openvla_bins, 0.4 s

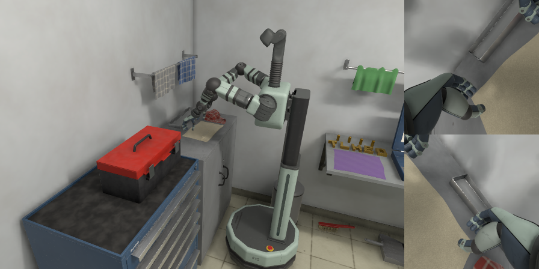R -12 -119 2040, 4 91 42, -94 -11 33, 30, tips 13 18 104, 18 60 105, 3 61 105, -10 61 102. L -85 -40 1873, 3 91 42, 94 12 -33, 30, tips 12 -18 105, 17 -61 105, 3 -61 105, -11 -61 102. Base. Camera 1734, 2 -90 -44

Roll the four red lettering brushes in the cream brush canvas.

121 128 133 131 125 135 96 128 128 128 128 128 128 128 128 128 128 128 128 120 129 132 130 125 134 96 128 128 128 128 128 128 128 128 128 128 128 128 128 128 128
